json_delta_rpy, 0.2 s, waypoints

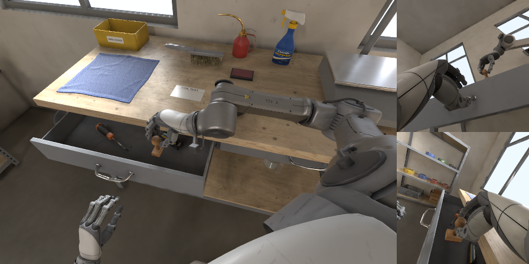R 520 -126 179, 27 38 -89, 82 40 42, 23, tips 15 30 134, 25 70 136, 6 68 135, -11 64 131. L 445 60 53, 62 -77 -14, -24 -2 -97, 32, tips 15 -26 134, 25 -75 135, 6 -75 135, -11 -75 131. Camera 121 -40 668, 56 -33 -76, -51 -86 0

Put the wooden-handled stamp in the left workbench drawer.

{"right": {"position": {"x": -1.2, "y": -0.1, "z": -70.6}, "rotation": {"roll": 0.0, "pitch": 0.0, "yaw": -0.1}, "grip": 0.08, "thumb": {"thumb_x": -1.0, "thumb_y": 7.8, "thumb_z": -2.3}, "index": {"index_x": -0.5, "index_y": -6.0, "index_z": -1.9}, "middle": {"middle_x": 0.0, "middle_y": 0.0, "middle_z": -0.3}, "ring": {"ring_x": 0.0, "ring_y": 0.8, "ring_z": 0.0}}, "left": {"position": {"x": 0.3, "y": -0.3, "z": -0.1}, "rotation": {"roll": 0.3, "pitch": 0.4, "yaw": 0.0}, "thumb": {"thumb_x": 0.0, "thumb_y": 0.4, "thumb_z": -0.4}, "index": {"index_x": 0.0, "index_y": -0.7, "index_z": 0.8}, "middle": {"middle_x": 0.0, "middle_y": -0.3, "middle_z": 0.1}, "ring": {"ring_x": 0.0, "ring_y": -0.7, "ring_z": 0.1}}}
